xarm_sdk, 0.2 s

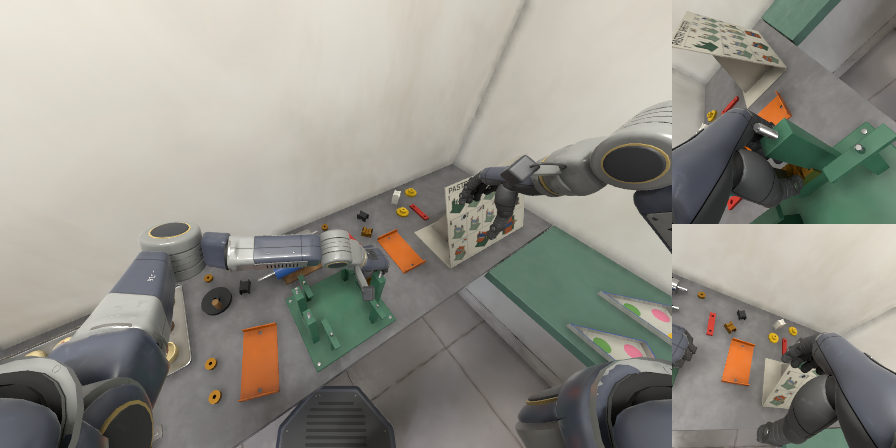R 425 -286 1207, -1 0 -100, 99 14 -1, 81, tips 15 -1 124, 21 94 125, 4 96 125, -12 96 122, -28 97 106. L 433 -102 937, 6 3 -100, -43 90 0, 24, tips 17 -26 125, 21 -65 125, 3 -64 126, -12 -77 122, -27 -79 110. Base. Head 0 48. Camera 112 -2 1529, 67 0 -75, 0 -100 0
right.set_servo_cartesian([425.4, -285.9, 1206.9, -179.4, -0.1, 97.9])
right.set_gripper_position(717)
right.move_thumb(15.2, -1.2, 124.4)
right.move_index(21.0, 94.0, 125.5)
right.move_middle(4.0, 95.6, 125.3)
right.move_ring(-12.5, 95.8, 121.6)
right.move_little(-28.3, 96.7, 106.3)
left.set_servo_cartesian([432.6, -101.8, 937.0, 179.8, 4.1, -154.5])
left.set_gripper_position(209)
left.move_thumb(17.1, -25.9, 125.0)
left.move_index(20.6, -65.1, 125.4)
left.move_middle(3.2, -63.9, 125.6)
left.move_ring(-12.4, -77.4, 121.7)
left.move_little(-27.3, -79.4, 109.5)
base.move(0.0, 0.0, 0.0)
head.move(0.1, 48.1)

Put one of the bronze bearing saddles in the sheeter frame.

right.set_servo_cartesian([461.8, -264.1, 1177.0, -179.7, 0.4, 94.9])
right.set_gripper_position(544)
right.move_thumb(15.2, 10.8, 124.3)
right.move_index(21.0, 83.0, 125.5)
right.move_middle(4.0, 83.6, 125.3)
right.move_ring(-12.5, 83.8, 121.7)
right.move_little(-27.2, 88.7, 109.3)
left.set_servo_cartesian([432.7, -101.6, 937.1, 179.8, 4.0, -154.5])
left.set_gripper_position(296)
left.move_thumb(16.1, -19.9, 125.0)
left.move_index(20.6, -72.1, 125.4)
left.move_middle(3.2, -71.9, 125.6)
left.move_ring(-12.4, -84.4, 121.7)
left.move_little(-27.3, -86.4, 109.5)
